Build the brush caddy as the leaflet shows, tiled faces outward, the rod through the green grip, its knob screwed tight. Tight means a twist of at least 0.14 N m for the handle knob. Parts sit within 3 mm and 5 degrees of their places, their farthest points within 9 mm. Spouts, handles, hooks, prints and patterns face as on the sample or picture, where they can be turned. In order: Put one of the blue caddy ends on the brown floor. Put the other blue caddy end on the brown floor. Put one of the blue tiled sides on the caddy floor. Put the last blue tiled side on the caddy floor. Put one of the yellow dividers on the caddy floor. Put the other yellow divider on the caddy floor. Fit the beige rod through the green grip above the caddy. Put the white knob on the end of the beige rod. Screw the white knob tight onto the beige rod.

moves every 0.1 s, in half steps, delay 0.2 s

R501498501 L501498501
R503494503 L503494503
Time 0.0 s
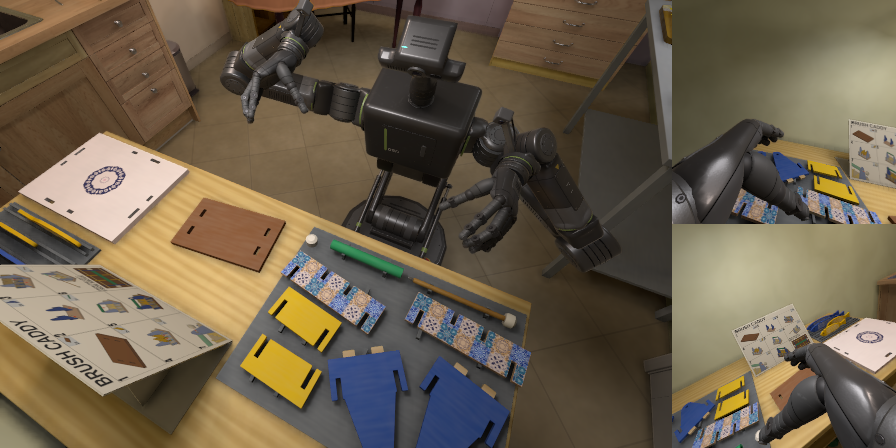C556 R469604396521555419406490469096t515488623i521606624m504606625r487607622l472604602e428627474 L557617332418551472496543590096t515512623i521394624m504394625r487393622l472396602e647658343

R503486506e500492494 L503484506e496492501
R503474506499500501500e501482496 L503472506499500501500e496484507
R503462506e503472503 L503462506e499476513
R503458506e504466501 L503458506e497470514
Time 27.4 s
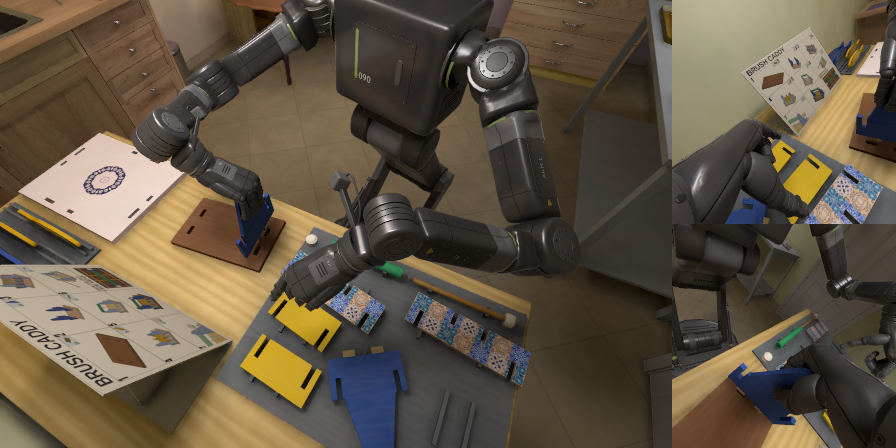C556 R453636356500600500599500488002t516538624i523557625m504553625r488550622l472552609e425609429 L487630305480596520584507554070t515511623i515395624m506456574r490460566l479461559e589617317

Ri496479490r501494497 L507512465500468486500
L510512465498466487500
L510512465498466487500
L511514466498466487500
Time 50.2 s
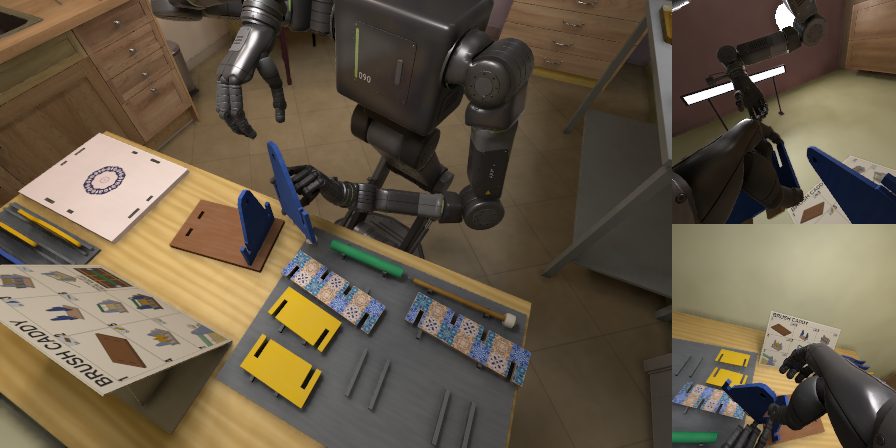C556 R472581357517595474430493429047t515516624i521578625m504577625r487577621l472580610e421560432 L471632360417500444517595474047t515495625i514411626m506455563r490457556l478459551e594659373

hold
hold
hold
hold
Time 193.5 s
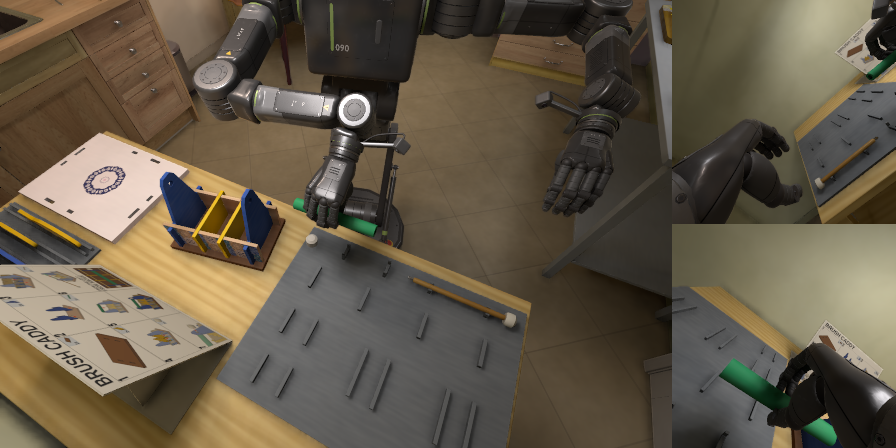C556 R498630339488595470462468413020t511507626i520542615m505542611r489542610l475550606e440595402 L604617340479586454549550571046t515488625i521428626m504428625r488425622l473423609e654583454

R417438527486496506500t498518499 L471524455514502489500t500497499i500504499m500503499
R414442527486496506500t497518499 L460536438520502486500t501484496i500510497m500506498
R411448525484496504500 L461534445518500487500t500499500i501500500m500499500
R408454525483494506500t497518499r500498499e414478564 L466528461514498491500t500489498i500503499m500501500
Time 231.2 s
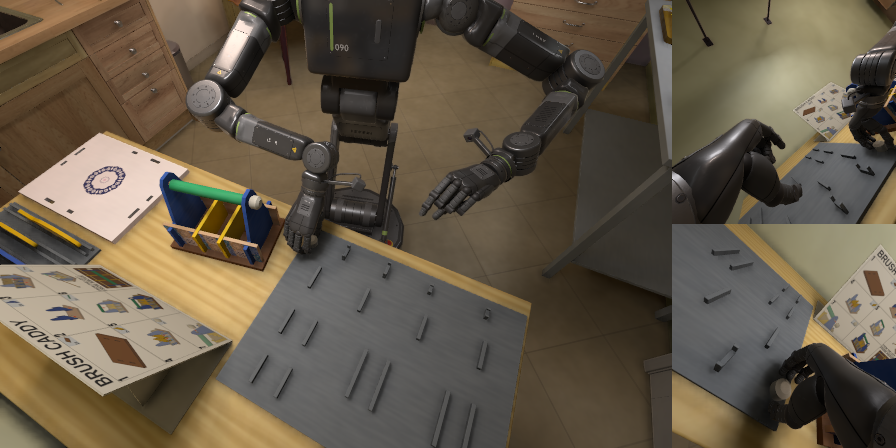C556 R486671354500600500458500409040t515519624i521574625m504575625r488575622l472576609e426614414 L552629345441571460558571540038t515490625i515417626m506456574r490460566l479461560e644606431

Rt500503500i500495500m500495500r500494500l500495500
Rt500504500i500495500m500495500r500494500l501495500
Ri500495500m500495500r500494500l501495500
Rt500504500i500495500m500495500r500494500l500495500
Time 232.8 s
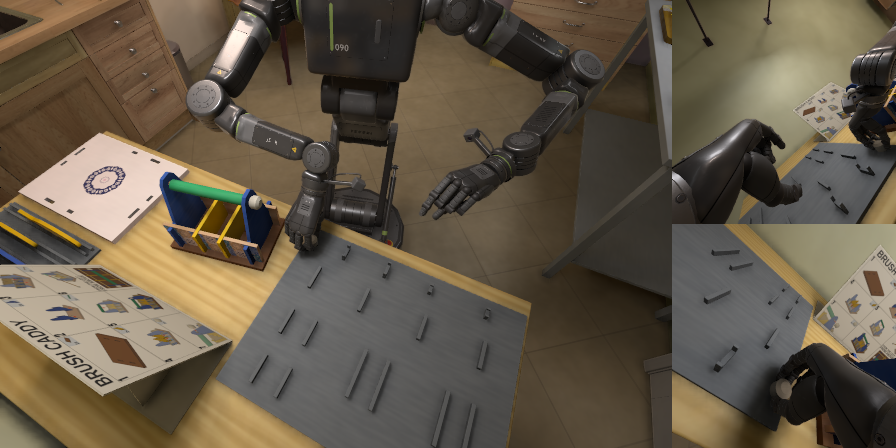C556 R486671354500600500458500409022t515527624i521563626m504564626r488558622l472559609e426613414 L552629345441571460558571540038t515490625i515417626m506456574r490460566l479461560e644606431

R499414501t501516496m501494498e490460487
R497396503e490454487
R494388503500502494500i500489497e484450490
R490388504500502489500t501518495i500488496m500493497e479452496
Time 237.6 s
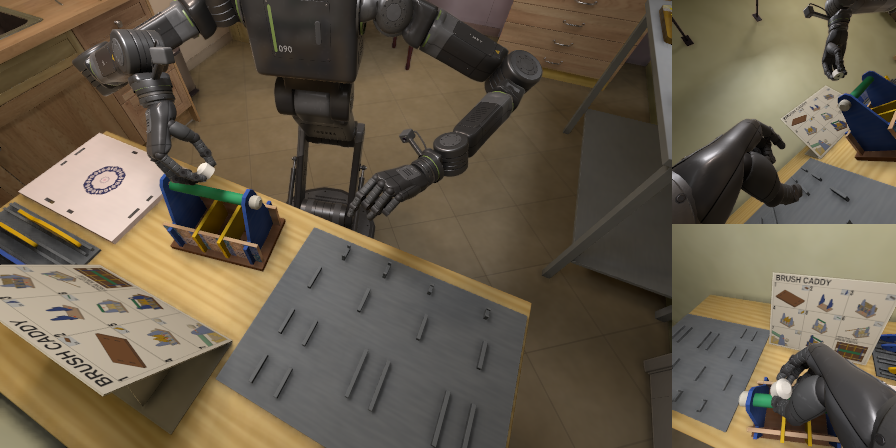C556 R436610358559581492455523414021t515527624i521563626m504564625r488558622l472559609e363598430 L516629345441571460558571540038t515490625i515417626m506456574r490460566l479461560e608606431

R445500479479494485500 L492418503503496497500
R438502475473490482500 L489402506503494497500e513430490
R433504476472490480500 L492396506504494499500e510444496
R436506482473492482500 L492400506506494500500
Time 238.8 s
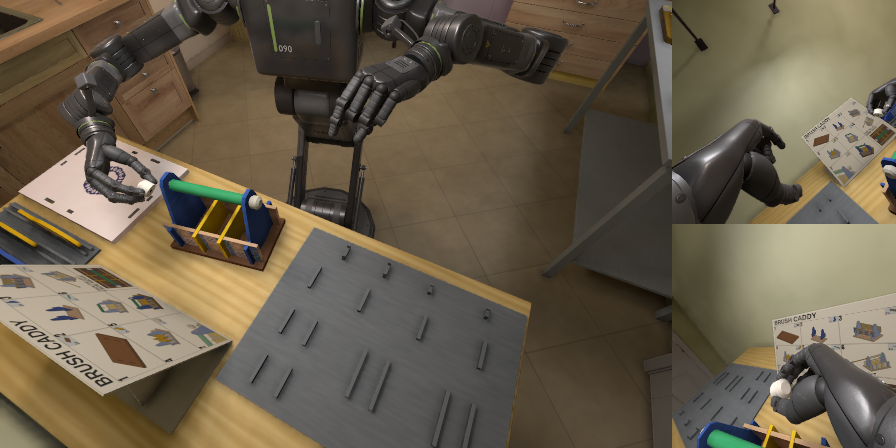C556 R405614351585544471474487404021t515527624i521563626m504564625r488558622l472559609e352610463 L505578349451577459553564555038t515490625i515417626m506456574r490460566l479461560e606587416

R451536544470490479500 L403518530517468494500e383482396
R451538553469490480500 L408536530517470494500e378480413
R457542561469490480500 L425558527516472496500
R464546565469490480500 L442578522511476497500
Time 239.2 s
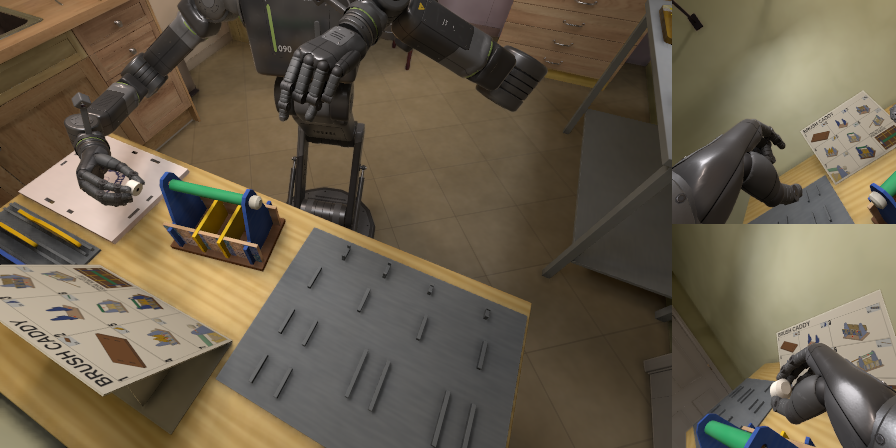C556 R393621357592525469477470407021t515527624i521563626m504564625r488558622l472559609e360628471 L485576355463583459541554573038t515490625i515417626m506456574r490460566l479461560e584585392

R491540555473490485500e562560505 L459592516508482497500
R523532539479492487500 L473598510508488497500
R543518517486494492500 L480602506507490499500
R545504500 L479600502504492499500e473550502
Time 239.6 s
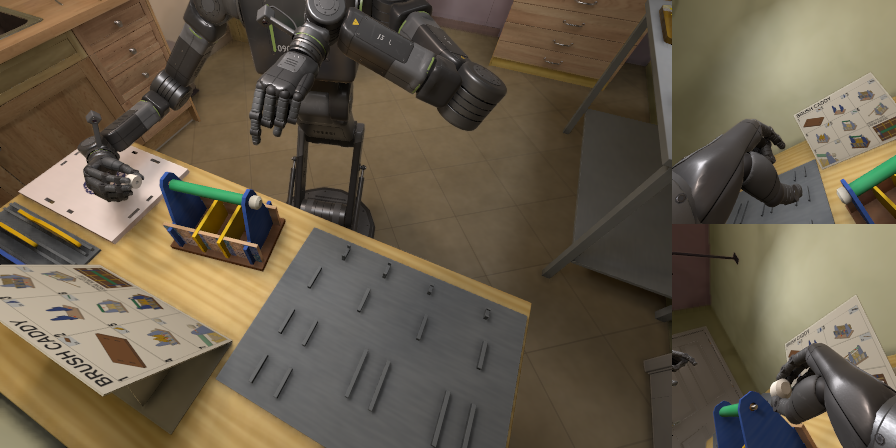C556 R385630370596505471477454414021t515527624i521563626m504564625r488558622l472559609e373642475 L471592360472588461529546584038t515490625i515417626m506456574r490460566l479461560e565588382

R531498494 L469590497
R514498497500498500500 L462578493501498499500
L465560493
L470540493500498500500
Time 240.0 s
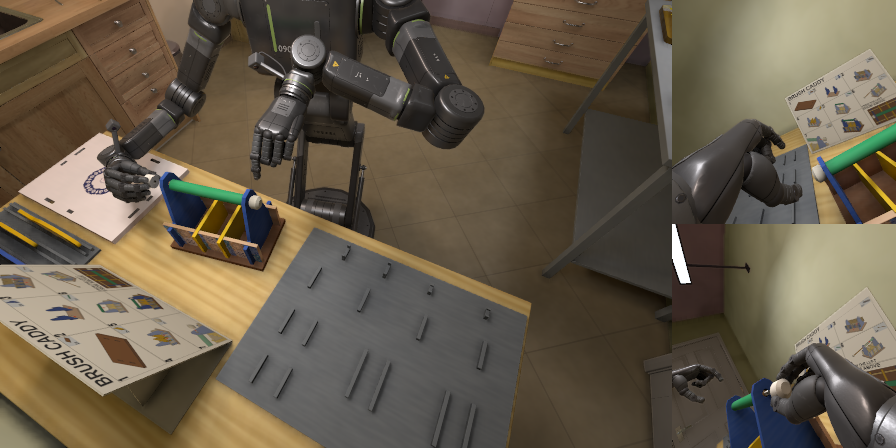C556 R392633372596500473477450417021t515527624i521563626m504564625r488558622l472559609e379647475 L466613360475589463525543587038t515490625i515417626m506456574r490460566l479461560e559599382

L483520497
hold
L503498500
hold
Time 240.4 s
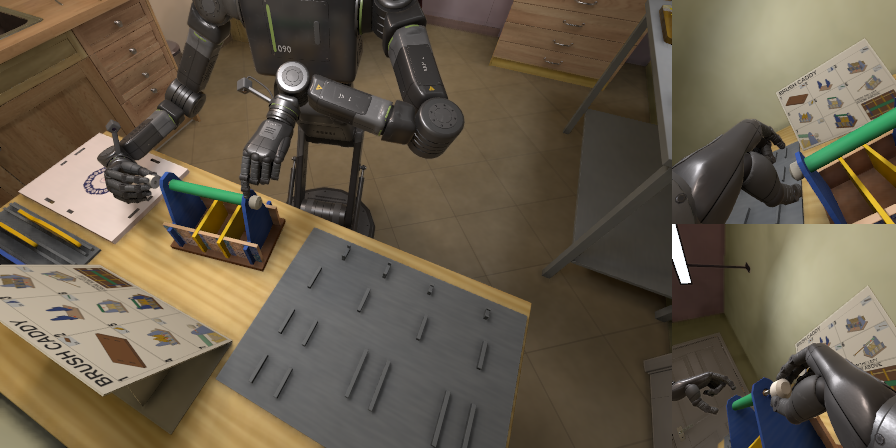C556 R392633371597499474477450417021t515527624i521563626m504564625r488558622l472559609e379647475 L459623358476590463524542587038t515490625i515417626m506456574r490460566l479461560e553605382

hold
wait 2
R504498501 L506498500
hold
hold
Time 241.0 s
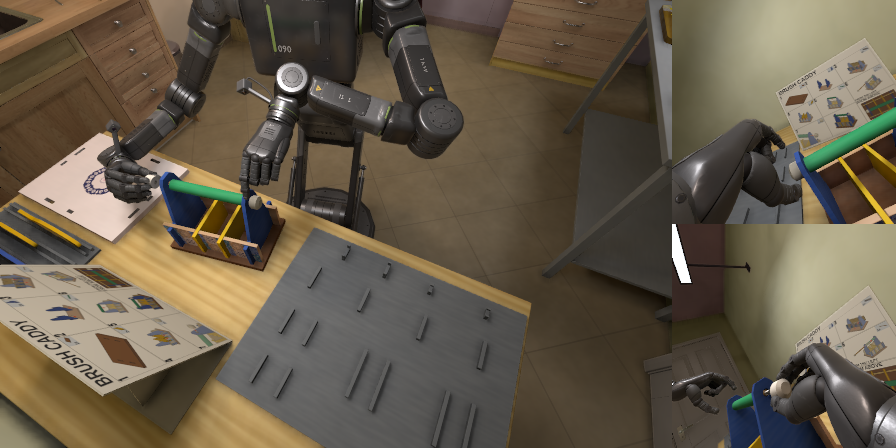C556 R393633371597499474477450417021t515527624i521563626m504564625r488558622l472559609e379647475 L459623358476590463524543587038t515490625i515417626m506456574r490460566l479461560e553605382

R503496500
hold
L503502500t500498500i500503500
L503518491501500501500t500497500i500504500
L503532486i500504500e509510506
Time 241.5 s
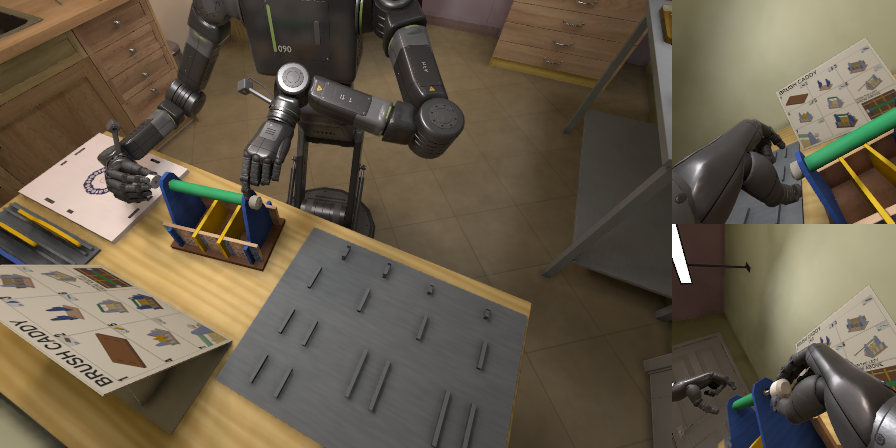C556 R393632371597499474477450417021t515527624i521563626m504564625r488558622l472559609e379647475 L459623358476590463524543587038t515490625i515417626m506456574r490460566l479461560e553606382

L500536486t500497500i500505500e506510506
L497528489t500497500i500505500
L497514494t500497500i500506500
Lt500496500i500506500
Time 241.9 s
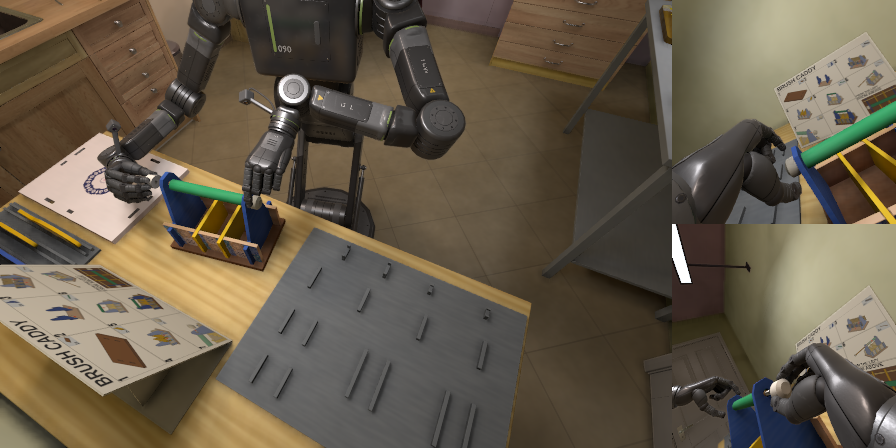C556 R393632371597500474477450417021t515527624i521563626m504564625r488558622l472559609e379647475 L459629356476590463523542588033t515487625i515422626m506456574r490460566l479461560e554607383

Lt500496500i500506500
Lt500495500i500506500
Lt500494500i500506500
Lt500494500i500506500
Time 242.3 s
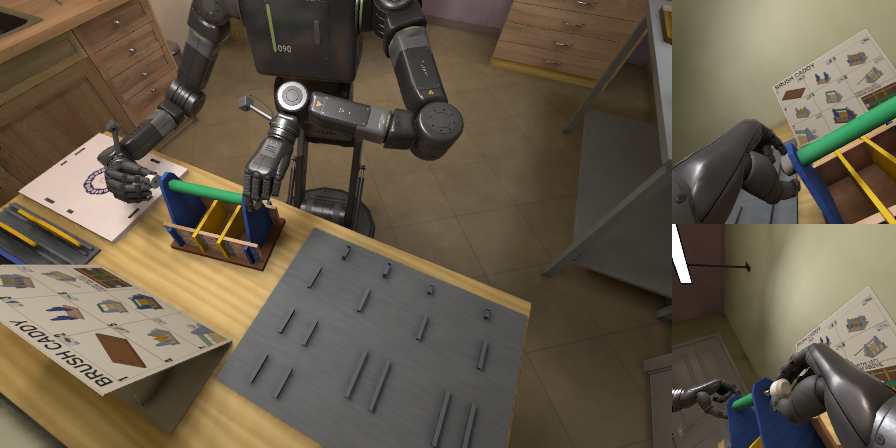C556 R393633371597499474477450417021t515527624i521563626m504564625r488558622l472559609e379647475 L458631355476590463523542588025t515483625i515429626m506456574r490460566l479461560e554608383

Lt500494500i500506500
Lt500494499i500502499
Lt500496499i500505499
Lt501489497i502512496m500500498r500499498l500500498
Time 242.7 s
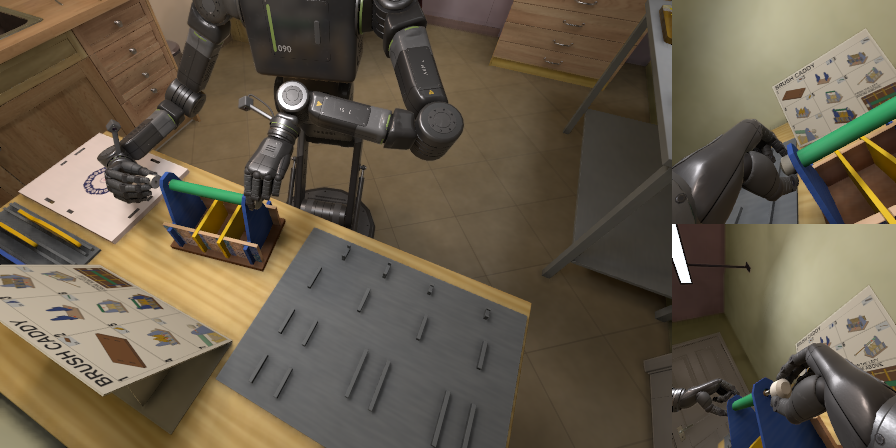C556 R393632371597499474477450417021t515527624i521563626m504564625r488558622l472559609e379647475 L458631355476590463523542588016t515477625i515434626m506456574r490460566l479461560e554608383

Lt501482495i503520494m500500497r500500497
Rt503518494m500493497 Lt501479494i503522492m500500497r500500497l501500497
Lm500500497r500500497
Lt502479494m500500497r500500497l501500498
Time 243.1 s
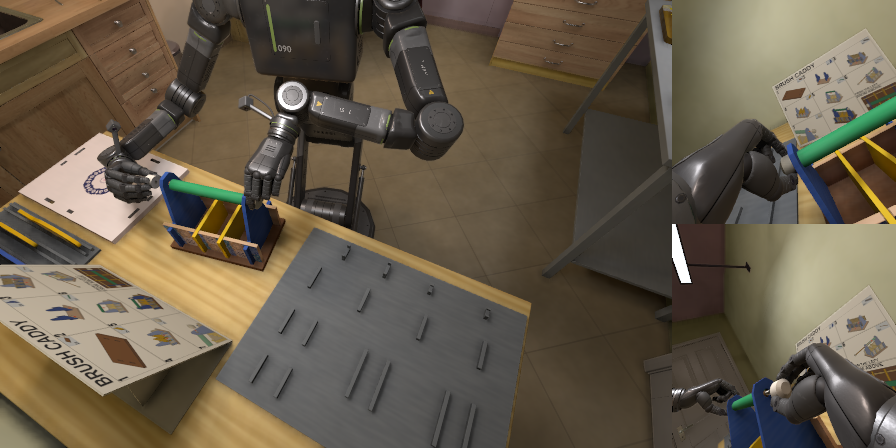C556 R393632371597499474477450417021t515527624i521563626m504564625r488558622l472559609e379647475 L458631355476590463523542588014t515475624i516436625m506456572r490460564l479460558e554608383

Lm500500497r500500497l500500498
Lm500500497r500500497l500500498
R506498500t500518495
R514496500 Lm500500497r500499497l500499498
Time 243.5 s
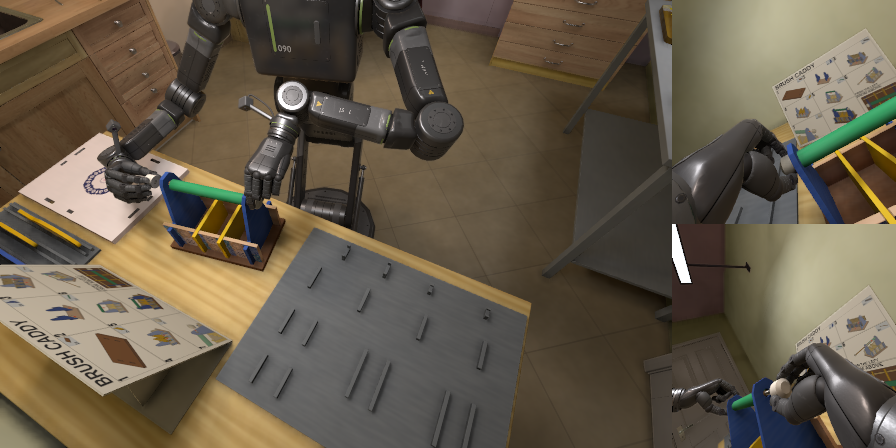C556 R393632371597499474477450417021t517527624i521563626m504563625r488558622l472559609e379647475 L458631355476590463523542588014t515475624i515436625m506456569r490460561l479460555e554608383

R520494500500502497500
R521496498 Lm500500497l500499498
R517496500499502496500
R511496500499502499500 Lm500499498r499499499l500499499
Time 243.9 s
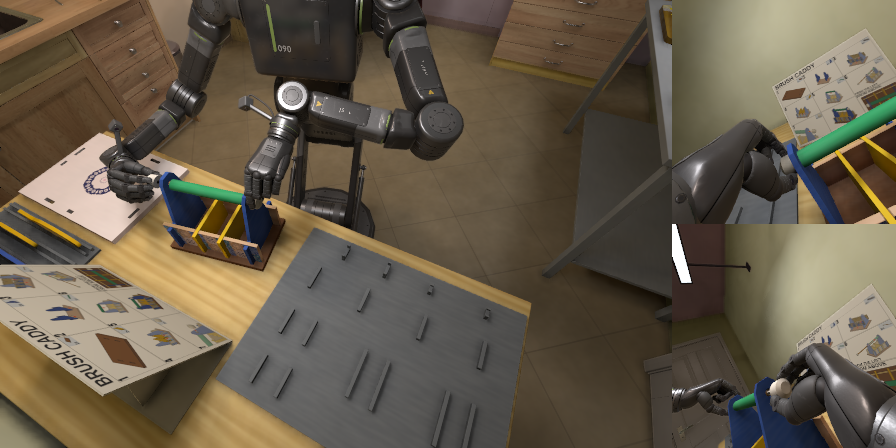C556 R395632371596499473476450417021t516527624i521563626m504563625r488558622l472559609e380648475 L458631355476590463523542588014t515475624i515436625m507456565r491459558l479460553e554608383

hold
hold
R501498501 Lr500498499l500500499
hold
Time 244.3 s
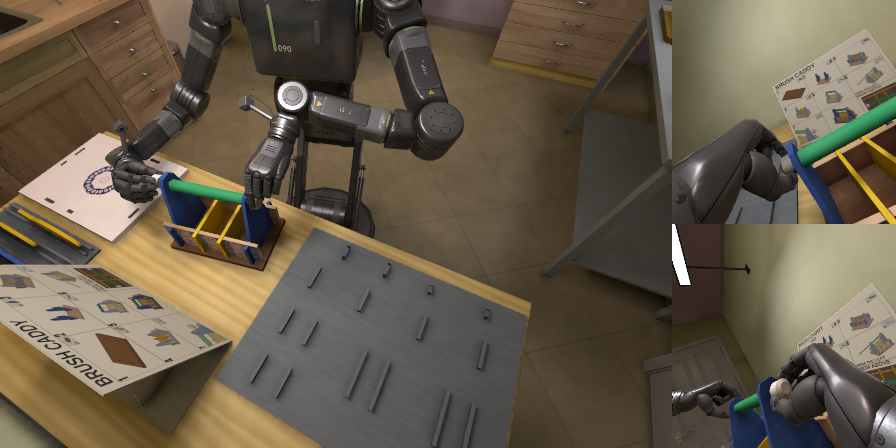C556 R397632371596497472475450417021t516527624i521563626m504563625r488558622l472559609e382649476 L458631355476590463523542588014t515475624i515436625m507455563r490458557l478458552e554608383

R504496501500498500500t499518495
R508496500
R510498499
R513498498
R513496498
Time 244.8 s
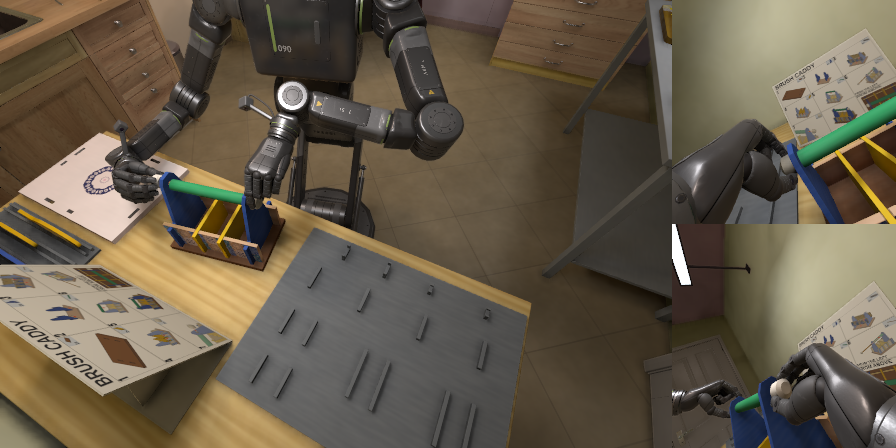C556 R398632371596497473475450417021t515527624i521563626m504564625r488558622l472559609e382649475 L458631355476590463523542588014t515475624i515436625m507455563r490457556l478458551e554608383

R513498498
R510498499
R508498500
hold
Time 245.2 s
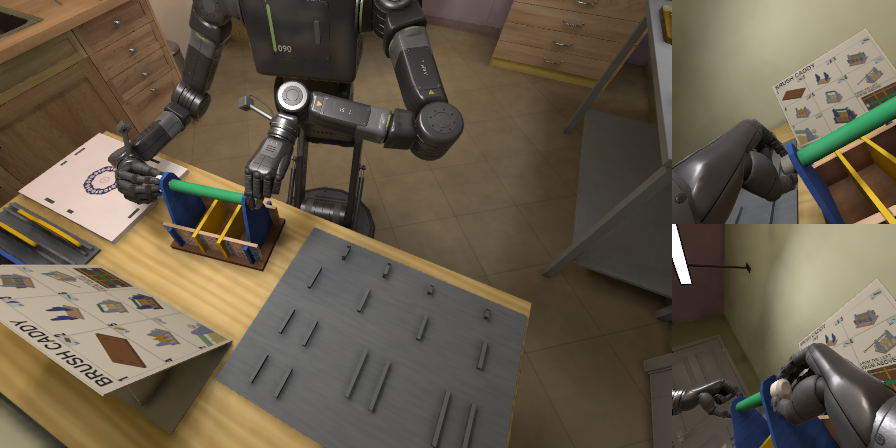C556 R400632370596497473475450417021t515527624i521563626m504564625r488558622l472559609e383649475 L458631355476590463523542588014t515475624i515436625m507455563r490457556l478458551e554608383

hold
R501498501 L500498503
R499498501 L499498501
L499498501
hold
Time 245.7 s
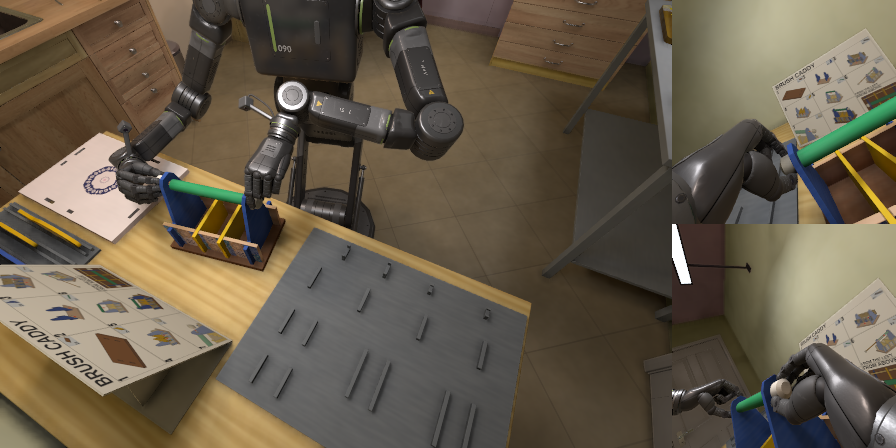C556 R400632370596497473475450417021t515527624i521563626m504564625r488558622l472559609e383649475 L458631355476590463523542588014t515475624i515436625m507455563r490457556l478458551e554608383

hold
R503498500538500490500t502524492i499485495m501491497
R501498499578498478500t502526491i499484494e414438556 L501498501
R501498499593498474500t502528491i499483494m500489496r500498500l500499500
R503498497593498474500e377366522
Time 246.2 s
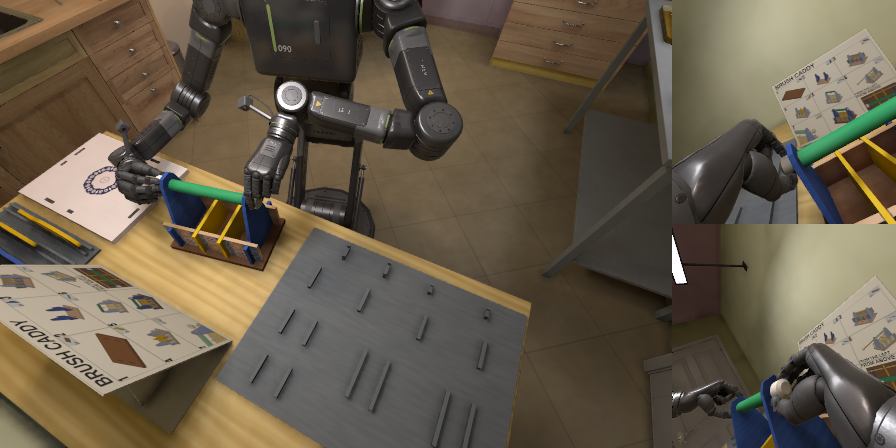C556 R400632370596497473474459412021t515527624i521563625m504564625r488558622l472559609e380648477 L458631355476590463523542588014t515475624i515436625m507455563r490457556l478458551e554608383

R506498497593498474500
R506500497593498474500
R504500499593498474500
R503500500595498475500
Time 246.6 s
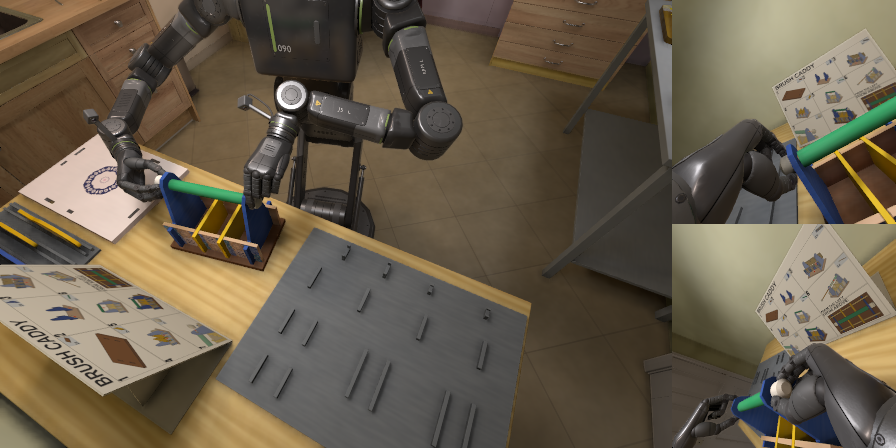C556 R400632370596498473475529408020t515528624i520562625m503563625r488556622l472559609e356621483 L458631355476590463523542588014t515475624i515436625m507455563r490457556l478458551e554608383

R501500499596496474500
R501500499596496474500
R503500500595496475500
R504500501595496475500
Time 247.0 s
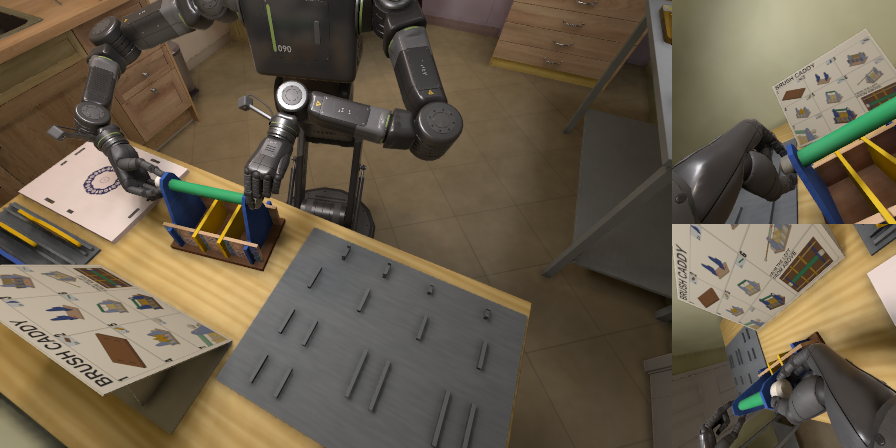C556 R400632369596498473487585449020t515527624i520562625m503563625r488556622l472559609e348604474 L458631355476590463523542588014t515475624i515436625m507455563r490457556l478458551e554608383

R504500501593496474500
R506500500593496474500
R506500500595496472500
R504498501589498472500
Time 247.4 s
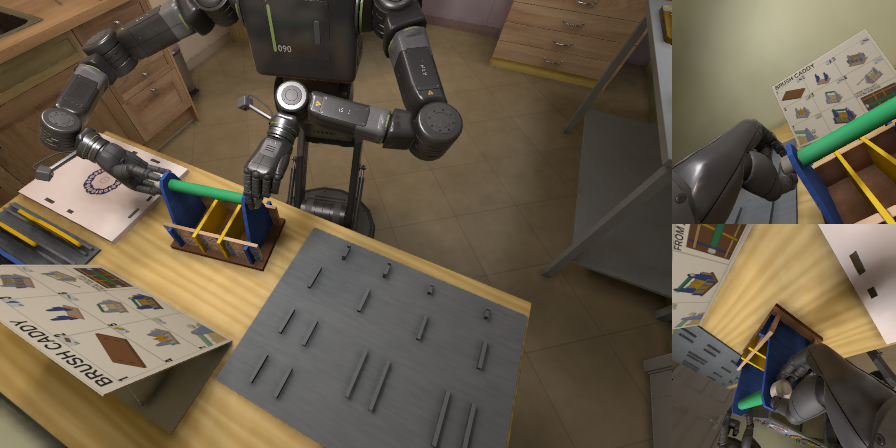C556 R399633369596499473505599516021t515527624i520562625m503563625r488556622l472559609e351605458 L458631355476590463523542588014t515475624i515436625m507455563r490457556l478458551e554608383

R504498501555498484500
hold
hold
hold
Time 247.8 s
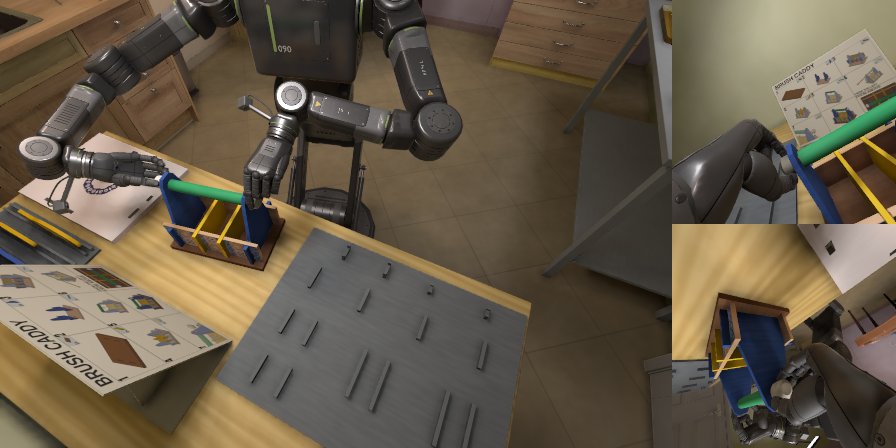C556 R399633370597500474518572567021t514527624i520562625m503563625r488556622l472559609e358607443 L458631355476590463523542588014t515475624i515436625m507455563r490457556l478458551e554608383

Rt501515496i500492498m501495498
R506498500497500500500t499500500i500499500m500499500
R506498500496500499500t500499500i500501500m500501500r500501500l500501500
R504496501490500501500t500499500i500501500m500502500r500502500l500502500
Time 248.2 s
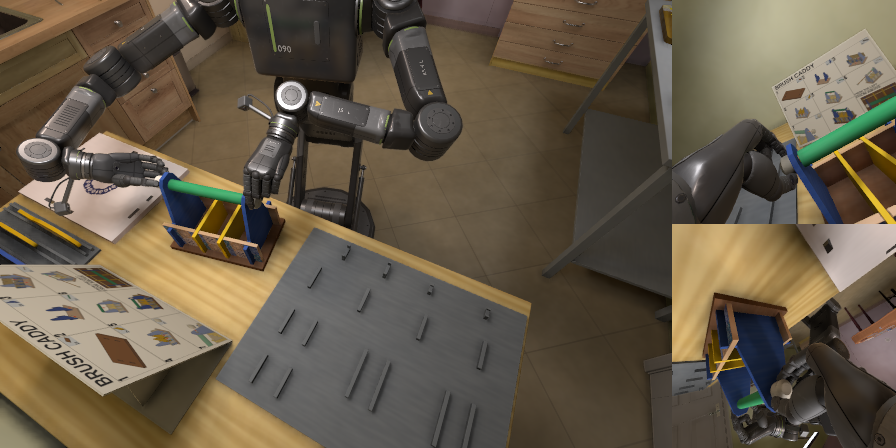C556 R399633370597499474518571568021t514527624i520562625m503563625r488556622l472559609e358607442 L458631355476590463523542588014t515475624i515436625m507455563r490457556l478458551e554608383

R503496500458502512500t500499500i500502500m500502500r500503500l500503500
R503496500421502520500t500498500i500503500m500503500r500504500l500504500e464486571
R501494501404502526500t500493500i500509500m500508500r500513500l501510500
R500494503403502528500t501495500r500511500l500510500
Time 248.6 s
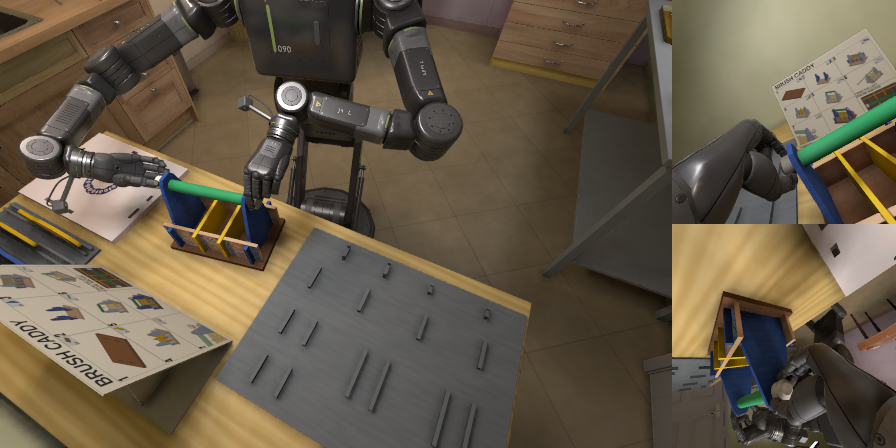C556 R400633369597499474516580557025t514524625i520564626m503565625r488558622l472560609e356607446 L458631355476590463523542588014t515475624i515436625m507455563r490457556l478458551e554608383

R501494501400504528500t501497500r500510500l500511500
R501494501400504528500t501500500i501502500r500506500l500507500
R503494503400504528500t500501500m501500500
R503494503401504529500
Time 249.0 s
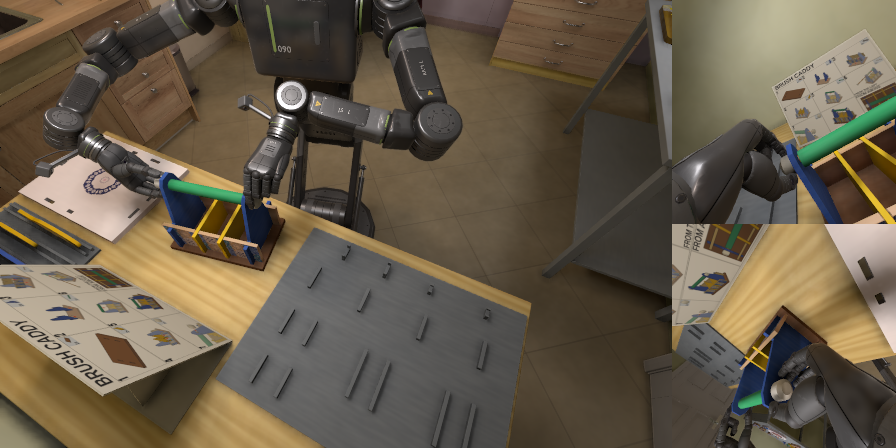C556 R400633369596498474499599490039t515519625i520573626m503573625r488570622l472572609e349604464 L458631355476590463523542588014t515475624i515436625m507455563r490457556l478458551e554609383

R503494503404502526500
R503496503408502525500
R501498501408504525500
R500498503404504526500
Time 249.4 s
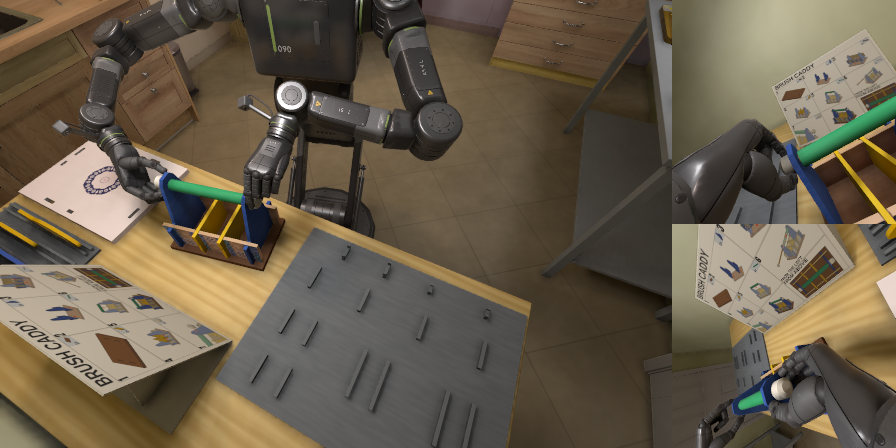C556 R400632369596498474481566427038t515520625i521573626m504573625r488574622l473576609e349607478 L458631355476590463523542588014t515475624i515436625m507455563r490457556l478458551e554609383

R499498504401504526500
R501500504398504526500e631644478
R503502503401504526500
R503500503403502528500
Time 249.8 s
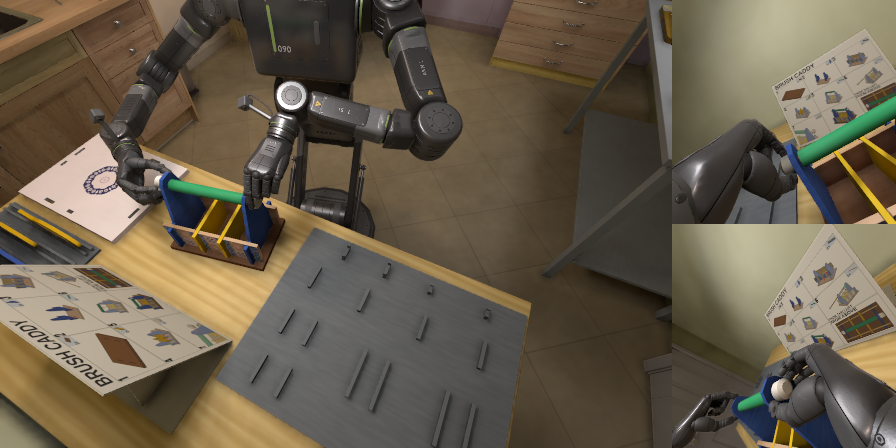C556 R400631370596498473473499404038t515520625i521573626m504573625r488574622l473576609e365635483 L458631355476590463523542588014t515475624i515436625m507455563r490457556l478458551e554609383

R506500503432502517500
R504498501470500507500
hold
hold
